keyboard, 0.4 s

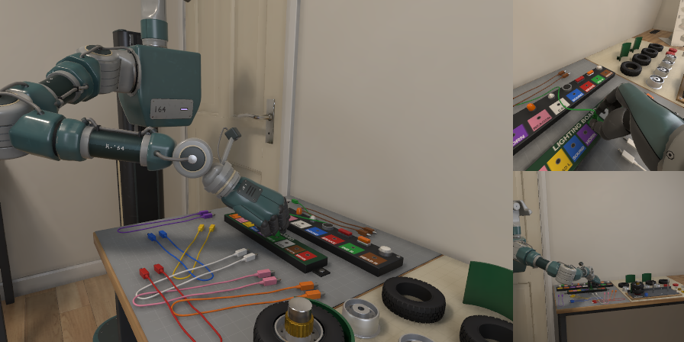R 48 251 616, 32 83 46, 85 -5 -52, 1, tips 17 36 124, 16 59 126, 7 45 63, -10 43 56, -22 42 51. Base. Camera 293, 1 21 98, 100 -3 0

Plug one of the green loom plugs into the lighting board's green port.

> z4 thumb 0 -4 0 index -1 4 -1
